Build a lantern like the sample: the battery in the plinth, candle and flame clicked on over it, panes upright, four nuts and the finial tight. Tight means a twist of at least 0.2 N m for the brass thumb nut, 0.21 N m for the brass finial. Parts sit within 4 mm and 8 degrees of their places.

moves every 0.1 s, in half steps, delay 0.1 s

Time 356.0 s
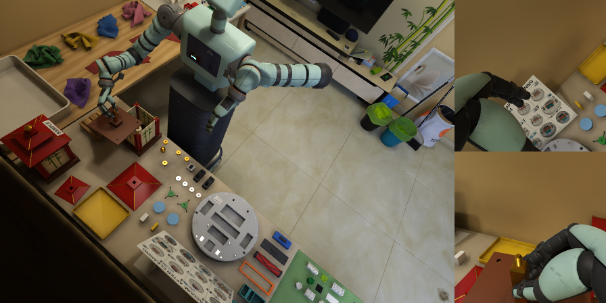C558 R435756435556571458441499419008t508530605i519550607m504551607e437764535 L534692391499600499561501580080t513510603i518411604m503410605e620654429

R566504570e531520563
R553508556e530516554
R540514543500496500500e528514544
R528516529
R515510516
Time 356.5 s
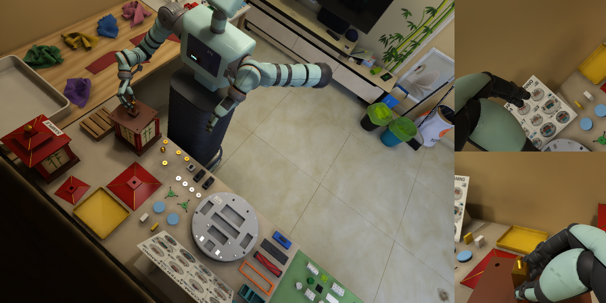C558 R448759449557571459442499418008t507530605i519549607m504551607e444768547 L534692391499600499561501580080t513510603i518411604m503410605e620654429

hold
hold
hold
hold
R499498503501506497500
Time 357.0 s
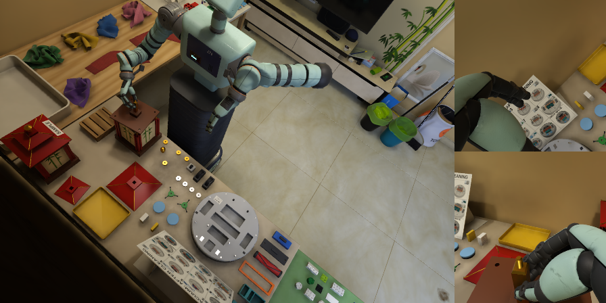C558 R449760450557571459443499418008t507530605i519549607m504551607e446769549 L534692391499600499561501580080t513510603i518411604m503410605e620654429

R499498503501512494500
R500498504503514493500
R500500504503516493500
R499498503501516494500
R501498502502514496500
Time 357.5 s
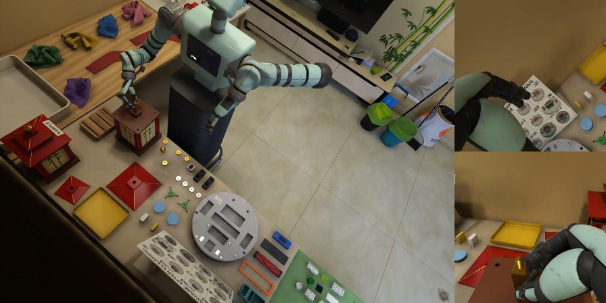C558 R449761450556569453432505427008t506530605i519549607m504551607e450771549 L534692391499600499561501580080t513510603i518411604m503410605e620654429

R502506503
R501510502
hold
R499500503
hold
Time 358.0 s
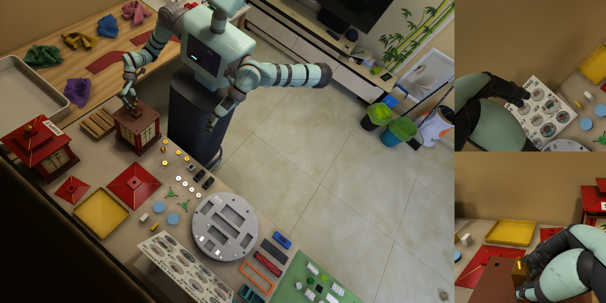C558 R449763450555569452430506429008t506530605i519549606m504551607e452771550 L534692391499600499561501580080t513510603i518411604m503410605e620654429

hold
R501492502503504498500
R501492502505506497500
R501494502
hold
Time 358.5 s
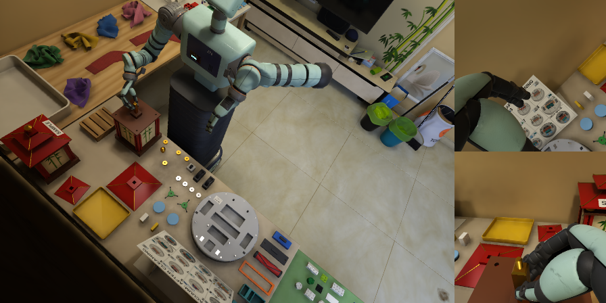C558 R449762450554569452428509431008t506530605i519549606m504551607e452771549 L534692391499600499561501580080t513510603i518411604m503410605e620654429

hold
hold
hold
R501498502
R501504502
R501508502
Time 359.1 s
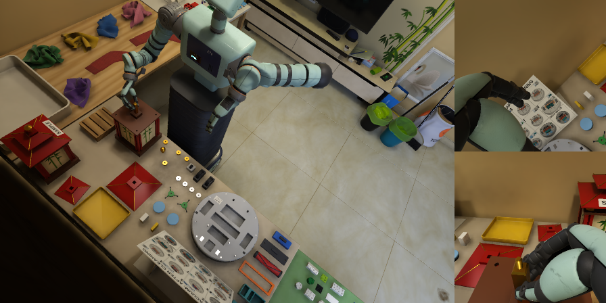C558 R449763450554569452428509431008t506530605i519549606m504551607e452772549 L534692391499600499561501580080t513510603i518411604m503410605e620654429

R501508502
R499506503
R499506503
R499508503
R501508502
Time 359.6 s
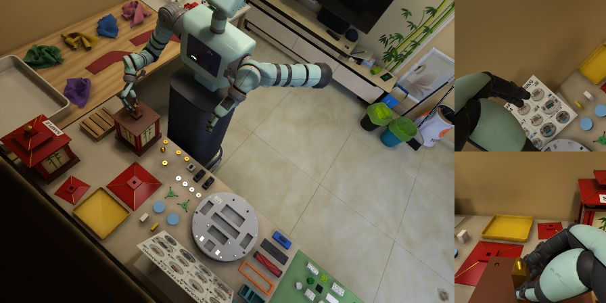C558 R449766450554569452428509431008t506530605i519549606m504551607e454772550 L534692391499600499561501580080t513510603i518411604m503410605e620654429

R501506502
R501508502
R502508503
R500504504
R499500503
